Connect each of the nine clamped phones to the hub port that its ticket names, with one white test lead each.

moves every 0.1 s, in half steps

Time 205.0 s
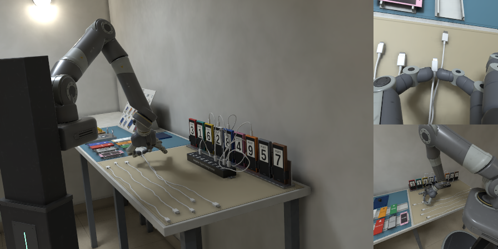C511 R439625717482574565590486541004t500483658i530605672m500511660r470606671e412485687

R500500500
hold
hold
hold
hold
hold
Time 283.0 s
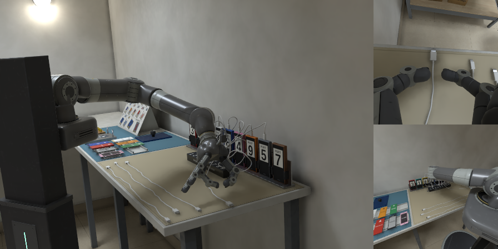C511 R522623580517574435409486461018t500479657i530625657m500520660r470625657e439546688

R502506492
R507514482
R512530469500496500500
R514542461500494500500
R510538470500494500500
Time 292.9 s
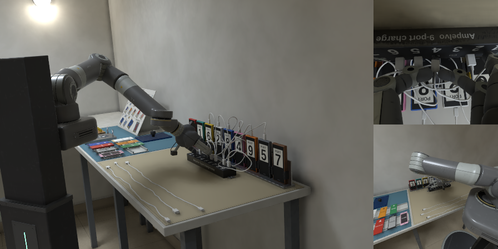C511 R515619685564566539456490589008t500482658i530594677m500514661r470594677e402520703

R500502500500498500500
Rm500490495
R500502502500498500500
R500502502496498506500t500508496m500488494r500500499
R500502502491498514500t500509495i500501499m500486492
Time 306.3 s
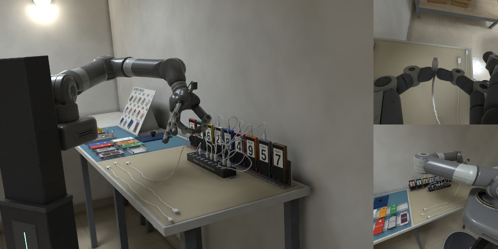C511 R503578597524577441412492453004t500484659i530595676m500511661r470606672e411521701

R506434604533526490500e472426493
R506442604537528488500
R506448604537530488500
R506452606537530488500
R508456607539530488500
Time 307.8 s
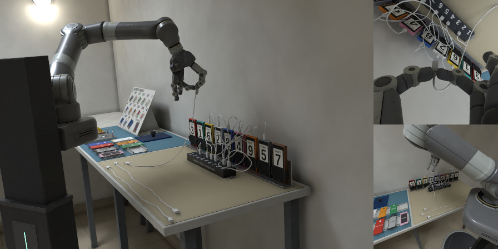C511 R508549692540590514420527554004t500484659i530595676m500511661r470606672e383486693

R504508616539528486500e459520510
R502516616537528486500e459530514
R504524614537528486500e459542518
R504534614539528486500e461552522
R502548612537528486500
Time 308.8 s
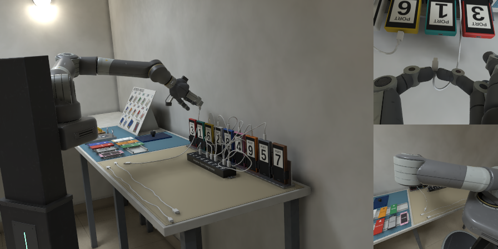C511 R511576744567566533455501589004t500484659i530595676m500511661r470606672e368516703

R501568514e504546508
R500550504
R500530502i500499500m500481488
R500518500t500510494i500498501m500486492r500501499
Rt500507495m500490494
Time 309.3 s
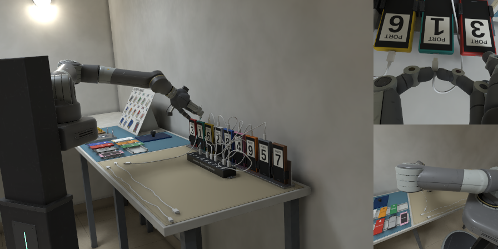C511 R511588746567566533455500590004t500484659i530594677m500511661r470605672e369523704

hold
hold
R502504502498500500500i500501500r500505497
R502508504496500498500
R502508504
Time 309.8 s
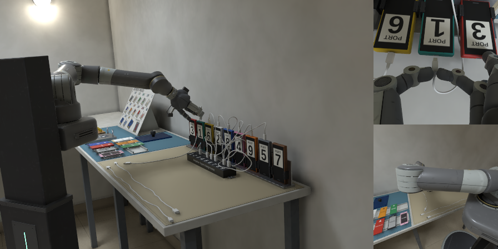C511 R511589747568566532455502589004t500484659i530595677m500511661r470606672e369524704

R500506502
R500506498t500508495m500488493
R500506498t500509494m500486492
Rt500510494
hold
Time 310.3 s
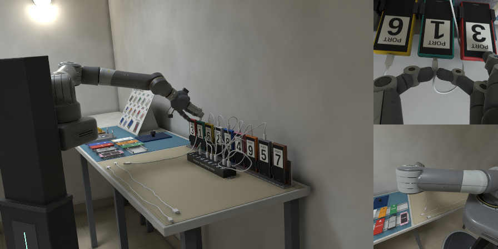C511 R511590747568566532455502589004t500484659i530595677m500511661r470608671e369525705

Rt500509495m500488493
Rt500507496m500490495
hold
R500502500502500502500m500491495
R500504500504502504500
R500504500500502508500t500506496
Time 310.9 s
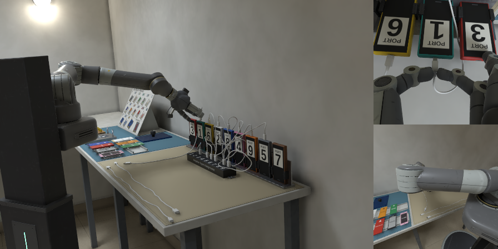C511 R511590747567566533456500590004t500484659i530595677m500512661r470608671e370524705

R500502500493502514500t500507496m500489494
R502500502487502521500t500506496m500491495
R504500502485502527500
R504498502483502527500
R502500502483502527500
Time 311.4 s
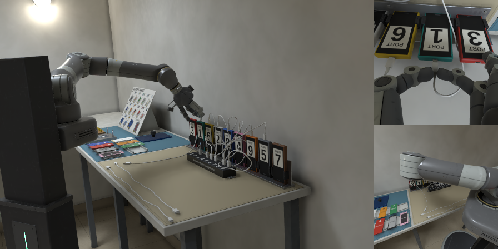C511 R511591747553582523457502590004t500484659i530595677m500512661r470608671e381515704

R502500500483502527500
R502500500483502527500
R504500500485502527500m500490494
R504500502485502527500t500507496i500500499m500489494
R502502502485500527500t500508495m500487492
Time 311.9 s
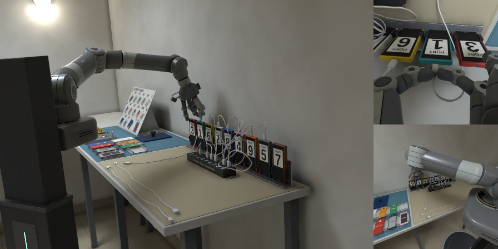C511 R511591747533594509458506591004t500484659i530594677m500512661r470608671e400512702

R502502500487500527500t500510494m500486491
R502502500487500527500m500484491
R502502500489500525500t500512493m500483489
R502502500493500516500
Rm500483490
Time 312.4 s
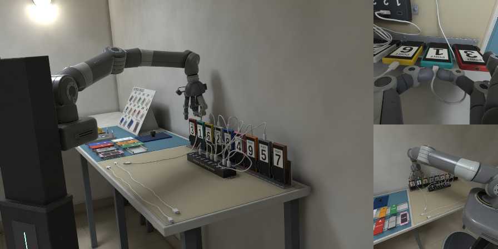C511 R511590746510599496457508590004t500484659i530594676m500511660r470608671e421514696

Rm500483490
Rt500511493m500484491
Rt500510494i500500501m500486492
Rt500513492i500501500m500481488r500501499
R498502502496500500500t500518488m500474482
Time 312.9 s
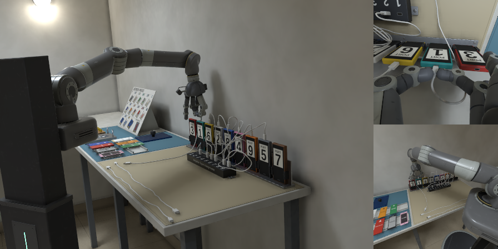C511 R511590746510599496457507590004t500484659i530595676m500511660r470608671e422514695

R498504504492500498500
R498508504
R498512502i500499500r500503498
R500516504
R500518504
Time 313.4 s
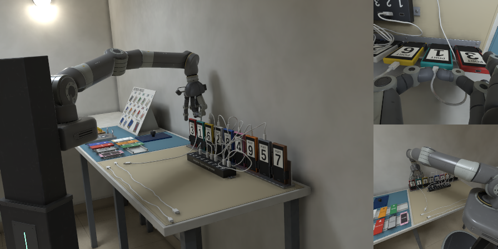C511 R511591747511599493457511590004t500484659i530594676m500511660r470604673e423516696

R498520504
R498520504
R500524504
R502526504
R504526506
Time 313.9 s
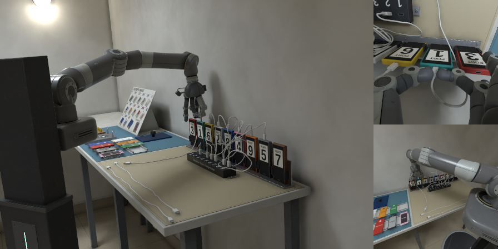C511 R511592747511599493457511590004t500484659i530594676m500512660r470604673e422516696

hold
R504520506
R502514504
R502508504
R500504504
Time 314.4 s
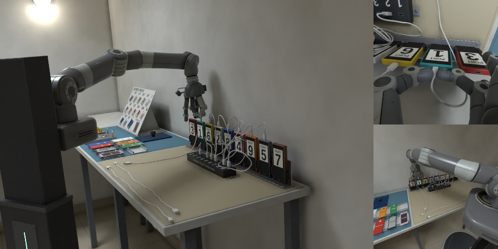C511 R511592747511599493457511590004t500484659i530594676m500511660r470604673e423516696

hold
hold
R500502504t500518489i500501500m500475483r500505496
R502498504t500511493i500511495m500484490r500510493
R500494504t500501497i500520489m500499497r500518487
R500486504t500495500i500522487m500508500r500516488
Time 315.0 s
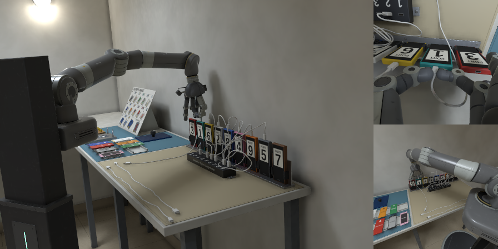C511 R511592747510599493457511590004t500484659i530604672m500511660r470610669e423516695

R498474502t500494500i500518487m500509500
R498462502t500494500i500513490m500509501
R498452502t500497499i500506495m500504500r500505496
R498444502t500499499m500501500
R494444498i500503497r500505496
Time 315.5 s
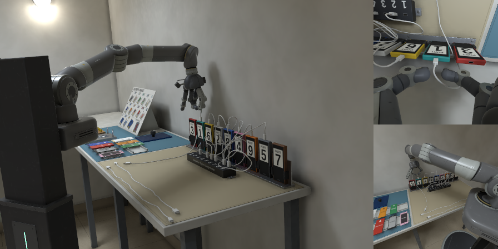C511 R510582748511599493457511590018t500478658i530623659m500520660r470619662e423510694

R490450493r500505496
R488464493
R486478495
R490490495
hold
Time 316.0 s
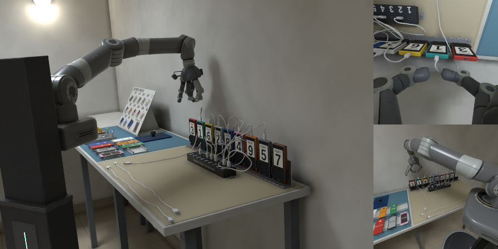C511 R507572746511599493457511590019t500478657i530624657m500520660r470624657e420505694

hold
hold
R477498489
R449498475500504502500
R424506464502518506500
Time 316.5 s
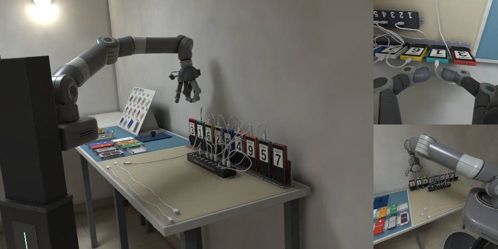C511 R502572744510599493458510590019t500478657i530624657m500520660r470625657e412501695

R414520457501532510500
R422530458501542514500e438480507
R432530462501546514500
R438532465503546514500
R438534467507544514500
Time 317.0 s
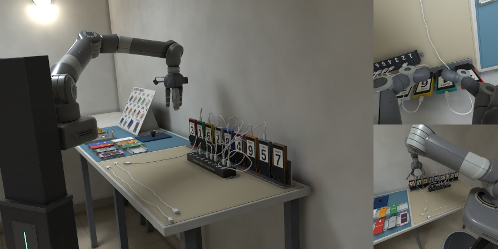C511 R483578734498600495489505599019t500478657i530624657m500520660r470625657e394494696

R438534467509544515500
R440532467511544515500
R444534467515542517500
R446534467517540517500
R448534467517540515500
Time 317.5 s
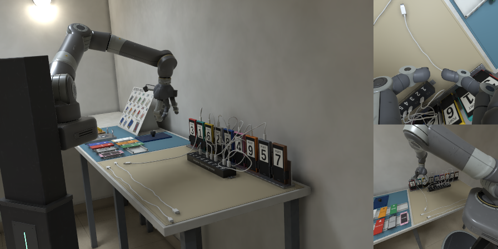C511 R464589725484598513535493593019t500478657i530624657m500520660r470625657e386486693

R446536469519540515500e483476485
R448536469521538517500e493476484
R451534471523536519500e505474482
R451536471523536519500
R453536471523536519500
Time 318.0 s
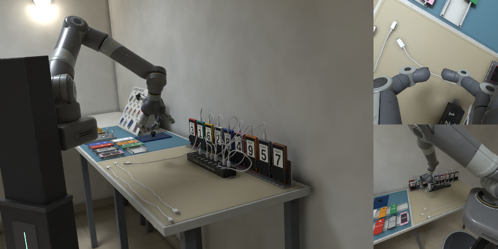C511 R450598717479589540568484572019t500478657i530624657m500520660r470625657e384479688

R451538471525536521500
R452542469525534521500e542496496
R442554465521528517500e540514508
R428568462515522515500e539532518
R432570464508512508500e529544526
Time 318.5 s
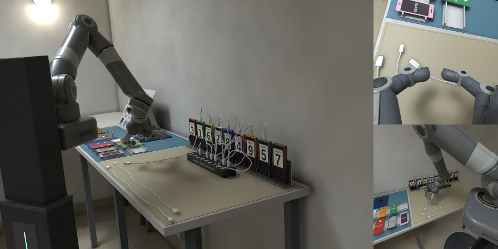C511 R434612709480575563588485545018t500478657i530624657m500520660r470625657e394480689

R446566469502504504500e518550529
R465554482e515546523
R480540491e511538517
R492522496
hold
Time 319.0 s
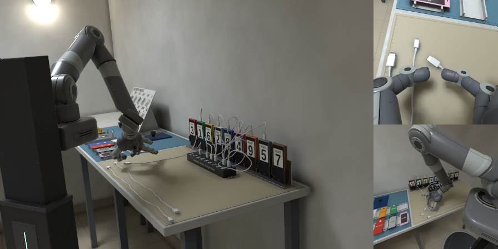C511 R425625704480574564589486543018t500478657i530624657m500520660r470625657e398491694

hold
hold
R502488500500496500500
R502474500500490500500
R502472502500480500500
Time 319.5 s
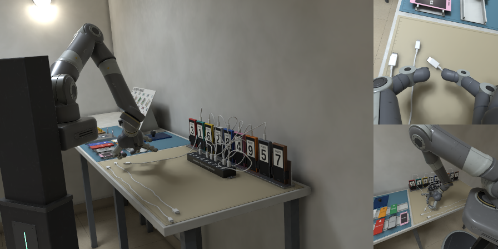C511 R425621704476574563586486548018t500478657i530624657m500520660r470625657e397488693

R504476504500470500500e500496498
R508476504500462500500e502502500
R508474504500454500500e504504500
R510472505500450500500e506506502
R512472507500450500500e508506502
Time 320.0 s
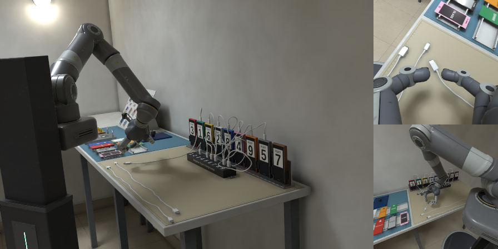C511 R427614705453574549560486579018t500478657i530624657m500520660r470625657e398488693

R515476511500452500500e512510503
R519482511500452502500e514518507
R523494513500452502500e519530513
R523512513500454500500e521542517
R519532513500462500500
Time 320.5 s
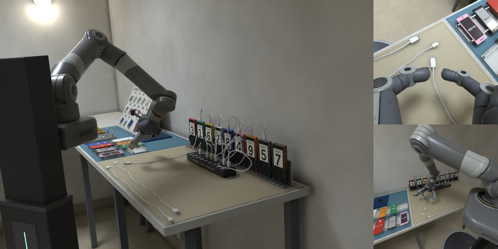C511 R432613708437574523519486597018t500478657i530624657m500520660r470625657e402495695

R515546511500472500500
R510546507
R504540502
R500522500502500500500
hold
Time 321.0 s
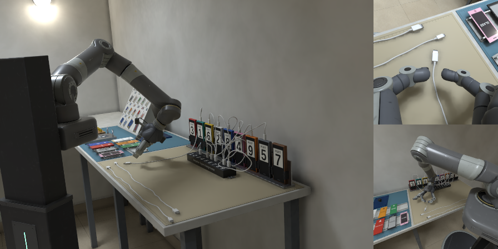C511 R433623709434573517510486599018t500478657i530624657m500520660r470625657e407505698

R502500500
hold
R498500500
R492506504
R484514505
R470530508e477520511
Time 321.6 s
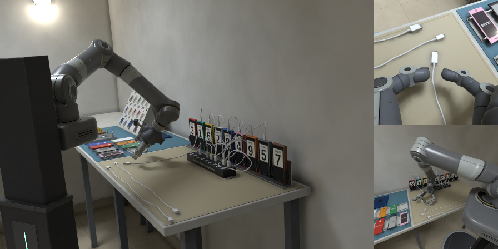C511 R431625710434573517510486598018t500478657i530624657m500520660r470625657e406506699

R461542510
R470538506
R484526505
R494516502
R498512500
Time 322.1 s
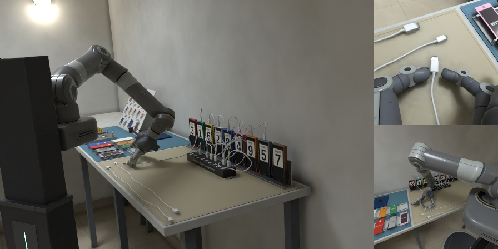C511 R425633711434573517510486598018t500478657i530624657m500520660r470625657e402511701

R500508500
R500504500t500500501
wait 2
Rt500504501m500495500
hold
Rm500495500
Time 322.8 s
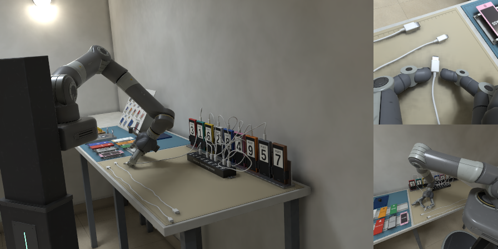C511 R425634711434574517510486599012t500481657i530624657m500517660r470625657e402512701

R500504502t500503501m500495500
Rt500503501m500495500
Rt500500499m500496498r500499500
Rt500504497i500494505m500489493r500495504
Rt500508494i500493506m500482488r500493506
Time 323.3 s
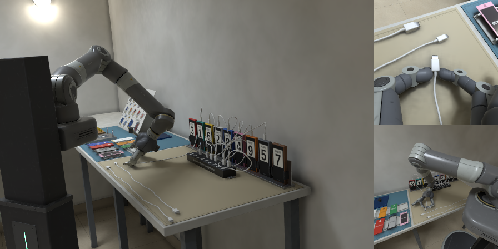C511 R425634711434574517510486599009t500482657i530624658m500514661r470623658e402512701

R500500500t500510494i500493506m500481487r500492506
R500496500t500512495i500492506m500480488r500492506
R500488500t500512494i500492506r500492506
R500476500i500492506r500492505
R500468500t500512493i500492505m500483490r500492505
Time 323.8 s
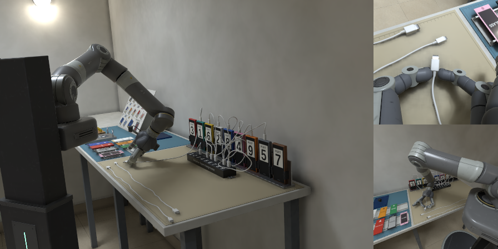C511 R425631711434574517510486598008t500482658i530612667m500513660r470612667e402509701

R500462500t500508495i500492505m500488493r500492505e488474495
R500470500t500506496i500492505m500491495r500492505
R500486500i500492505r500492505
Ri500494503r500491504
Ri500497501r500492504
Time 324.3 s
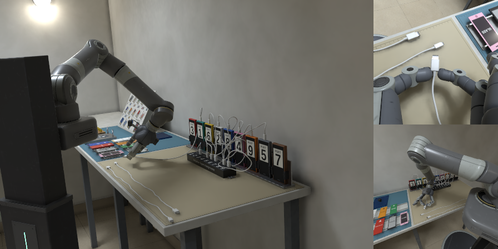C511 R425625711435574517510486598008t500482658i530601674m500513660r470601673e400505700

hold
R500488500t500507496i500498501m500490495
R500470500i500496501
R502446500
R506422502500500498500i500497501e481442479
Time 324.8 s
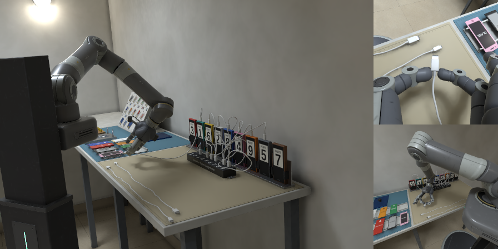C511 R425621711434573517510486598008t500482658i530596676m500513660r470595676e399500698

R512398505502498492500e468426470
R520380509507492484500t500508495m500489494e452416461
R527374511513488475500t500510494m500486492e438416457
R533380514518484467500t500511494m500484491e428424454
R539388516518484461500t500513492m500482489e426436454
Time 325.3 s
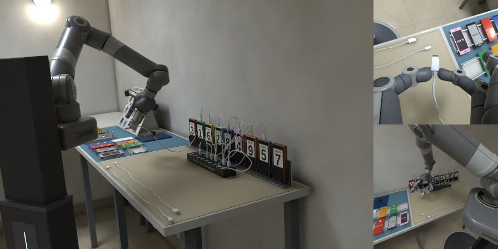C511 R432587714449583520499475597008t500482658i530594676m500513660r470595676e384478688

R547396521520484459500t500514491m500480487e430452458
R557400523520486457500t500515491m500478486e438466465
R567404526520488457500t500515490e447476471
R575408528520490457500e459486480
R584410531518492455500e466498490
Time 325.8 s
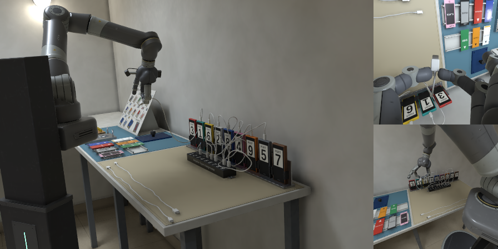C511 R450560720482593533475463589008t500482658i530594676m500513660r470595676e369469679

R590416533516494455500e478508501
R596422535514496457500e489514511
R604430536512500457500e501522522
R610436532510502456500e508530528
R613440526508504458500e516534531
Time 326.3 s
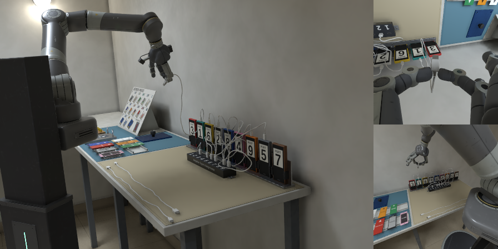C511 R475540728515589543458466584008t500482658i530594676m500513660r470595676e368473682

R615442520504506460500e526538535
R612456494500508462500e524540535
R606474458498508462500e516540531
R580514434496508462500e492552534
R542568428494508462500e460578542
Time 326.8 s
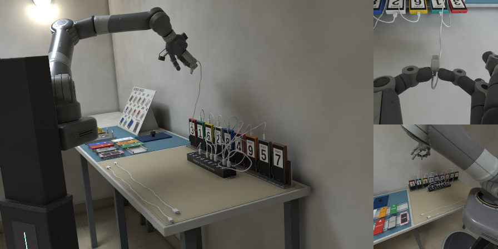C511 R507529723550576541453484587008t500482658i530594676m500513660r470595676e373483691

R509612444492508466500e444600545
R496632462491508474500e448606539
R494640470493506482500e462606534
R493638476495504490500t500512492i500499500m500483490r500499500e477596527
R491636481t500510494i500498501m500487493r500498501e489586521
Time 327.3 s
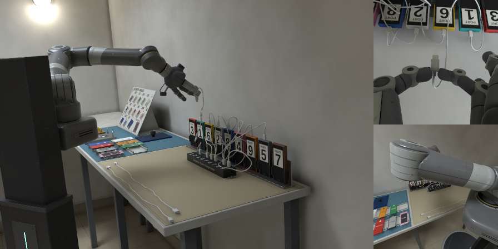C511 R507559713567566534456499590008t500482658i530594676m500513660r470595676e363510700

R489636485t500508495m500489495e497582518
R491636487m500490495e497586516
R491636489500500500500i500501500m500489494r500501500e501590510
R490626491t500509494m500486492e500586506
R490608493t500511493m500484490r500501499
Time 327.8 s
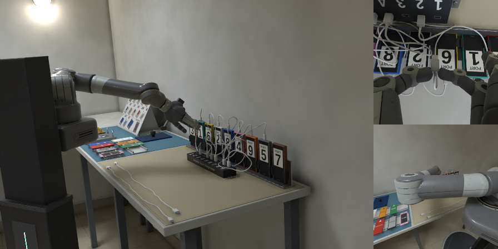C511 R505600710568566533456500590008t500482658i530594677m500514661r470594677e363534704

R492584496t500512492i500501499m500482489e498564498
R494564496t500513491m500479487
R496542498t500513492m500480488
R498526498t500509494i500498501m500486492r500498501
R498514500t500507495m500489494
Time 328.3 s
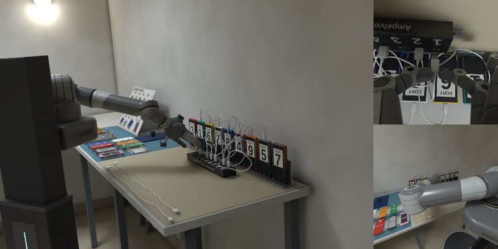C511 R503616709568566533456500590008t500483658i530594676m500514661r470594676e362545703

Ri500499501r500499501
Rt500507496i500501500r500501500
hold
hold
R502502498504494502500
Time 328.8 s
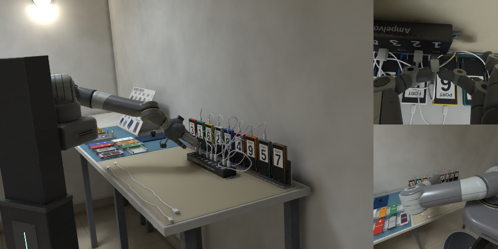C511 R503617709567566534455500590008t500483658i530594677m500514661r470594677e362546703

R504504498510488505500
R504504496512486507500r500501499
R504504498510486507500t500506496m500490494
R502504498506490504500t500506497m500488493
R500506500
